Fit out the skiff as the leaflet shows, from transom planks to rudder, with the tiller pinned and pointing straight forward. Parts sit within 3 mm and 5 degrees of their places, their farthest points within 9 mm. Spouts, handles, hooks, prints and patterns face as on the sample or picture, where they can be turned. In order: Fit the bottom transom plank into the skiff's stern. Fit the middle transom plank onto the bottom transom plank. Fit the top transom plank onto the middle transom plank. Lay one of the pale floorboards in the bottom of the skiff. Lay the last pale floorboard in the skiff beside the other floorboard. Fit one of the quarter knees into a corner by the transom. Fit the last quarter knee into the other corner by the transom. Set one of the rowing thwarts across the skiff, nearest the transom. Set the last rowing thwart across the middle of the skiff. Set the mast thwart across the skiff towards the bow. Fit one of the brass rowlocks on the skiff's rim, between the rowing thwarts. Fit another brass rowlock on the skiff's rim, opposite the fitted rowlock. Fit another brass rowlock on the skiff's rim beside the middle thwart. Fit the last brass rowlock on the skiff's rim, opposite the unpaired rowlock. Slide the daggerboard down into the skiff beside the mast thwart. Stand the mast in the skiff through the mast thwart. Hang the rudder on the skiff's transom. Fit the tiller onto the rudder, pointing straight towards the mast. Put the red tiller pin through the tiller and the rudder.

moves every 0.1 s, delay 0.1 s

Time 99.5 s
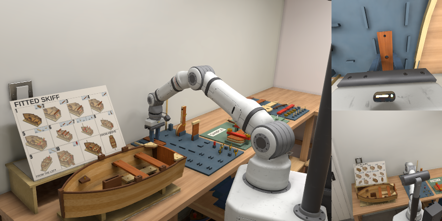C518 R494675649500600500438500422034e542574582

R500475495
R501465489500501500500
R501459478
R500459467
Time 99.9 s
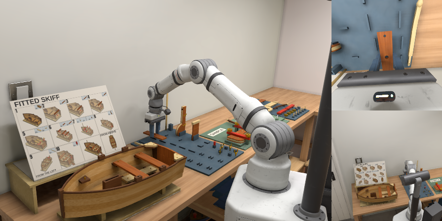C518 R494664646500600500437500423034e543567579

R499463459
R499468455499501500500
R498472452
R496475450499501499500
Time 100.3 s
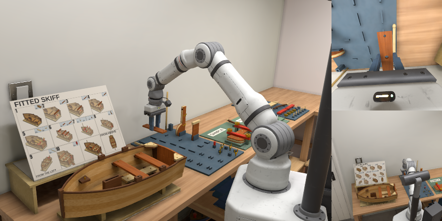C518 R494649628500600500436500423034e546548567

R494478449500501499500
R494480448500501500500
R493482448499501500500
R492483448499501500500
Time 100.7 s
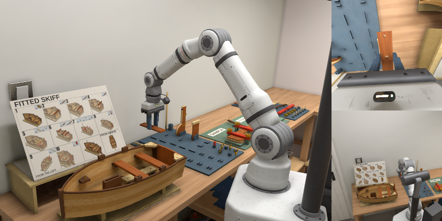C518 R492640606500600501435501424034e549535552

R490485447499501500500
R489486447
R488488447500501500500
R487490447
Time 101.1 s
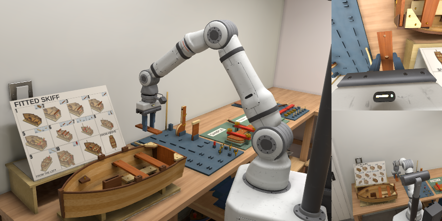C518 R487634583500600500434500425034e551526539

R486490447499501500500
R485491448499501500500
R484492448499501500500
R482494448
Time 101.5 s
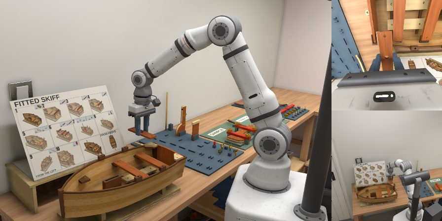C518 R481630561500600500433501426034e552522528

R482495448499501500500
R481496448
R480497448500501500500
R478498449
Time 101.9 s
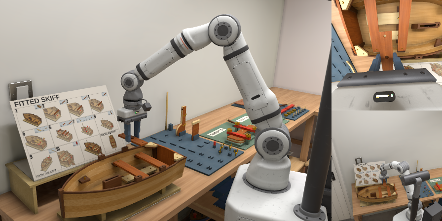C518 R473628538501600500432501427034e550521519

R477500450
R477502450499501500500
R475504450
R474506451499501501500
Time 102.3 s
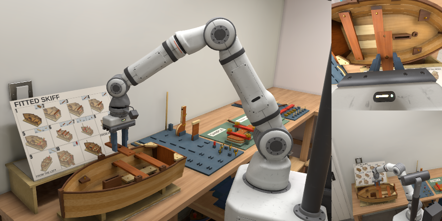C518 R464628516501600500431501428034e545523510

R473510453
R474514455500501500500
R475522460500501500500
R478527467
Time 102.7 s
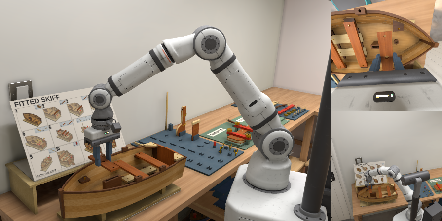C518 R452633496501600501430501429034e535530502

R486525480
R495520492
R499512498
R500507500
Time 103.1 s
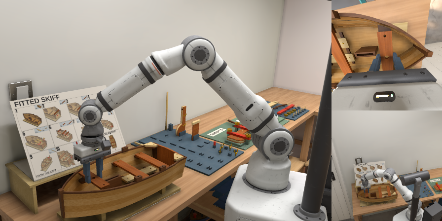C518 R447643489501600500430501429034e527537497

R500503500
hold
hold
hold
hold
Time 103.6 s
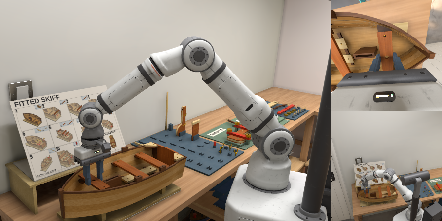C518 R447644489500600500430500429034e526538497

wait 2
R500498501503501503500
R500496501505500505500
R501495500505500505500
R500497500504500503500
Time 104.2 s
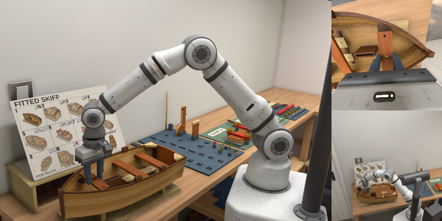C518 R447643489496600505430500429034e528537497

R500499500502500502500
R500500500
hold
hold
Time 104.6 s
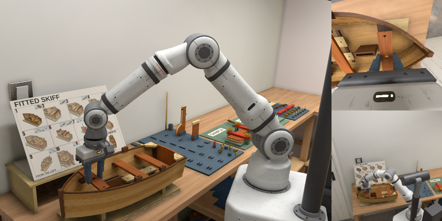C518 R447643489493599507429500429034e529535496

hold
R500500500
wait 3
R500501500
R500503500
R501505501
R501505501
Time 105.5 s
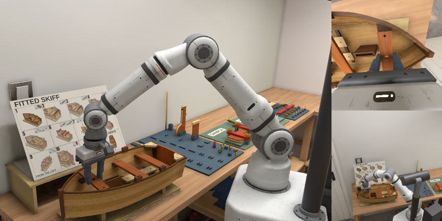C518 R447644489493600507429500429034e529536496

R500506501
R499507500
R499506500
R500504501501500501500
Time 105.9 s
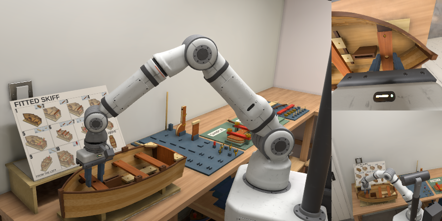C518 R447646489494600507429500429034e528537496

R500502501
hold
hold
R500500500500500500500
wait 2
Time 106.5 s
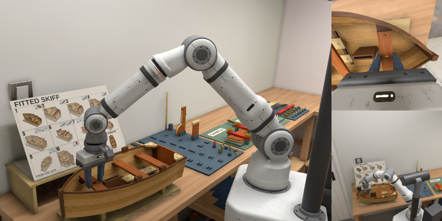C518 R447647489494600507429500429034e528537496

hold
R500500500500500500511
hold
hold
hold
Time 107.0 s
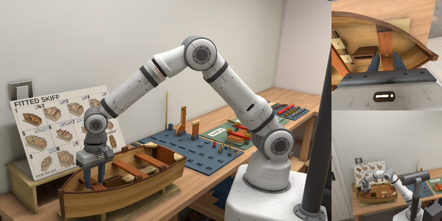C518 R447647489494600507429500429045e528537496

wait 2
R500495501
R501488502
R509480509500502500500
R519475518500505500472
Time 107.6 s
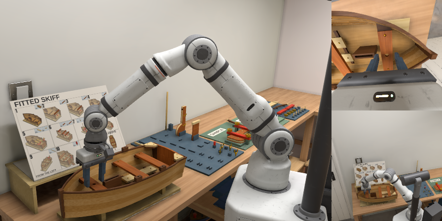C518 R447645489494600507429500429045e529536496

R530477528499507499500
R537483535499507499500
R539489539500508499500
R540492539500508499500
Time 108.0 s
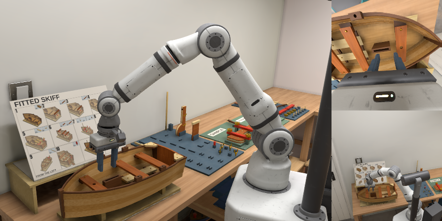C518 R459636500495600506423500436035e540527502

R540495539499507499500
R540496539499507499500
R540497539500508499500
R540498539500508500500
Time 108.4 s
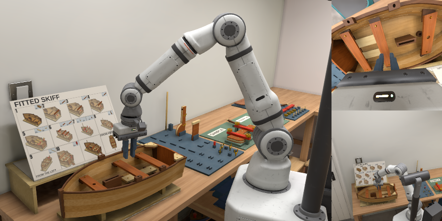C518 R476633517496600506417500445017e552519509

R540499539500508500500
R540500539500507499500
R540501539500507499500
R540502539500508499500
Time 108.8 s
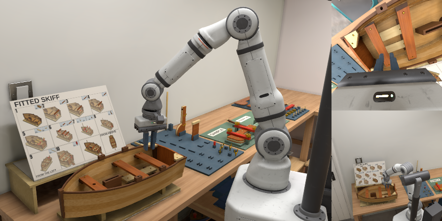C518 R493633534497600505411499455017e564515514

R540502539500508499500
R539503539499507499500
R539504539499507499500
R539504540500508499500
